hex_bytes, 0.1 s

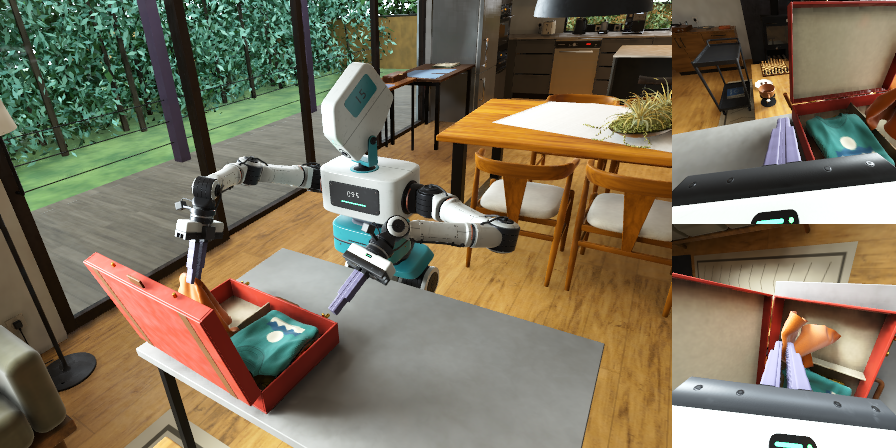R -451 681 1076, -23 91 -34, 54 41 74, 9. L -49 677 898, -64 50 -59, -72 -12 68, 0. Base. Camera 1672, -3 45 89, 100 7 0

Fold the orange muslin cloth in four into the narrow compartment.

7F17E77668187FF803F1D7C68037B28047A47D6AFF800800800
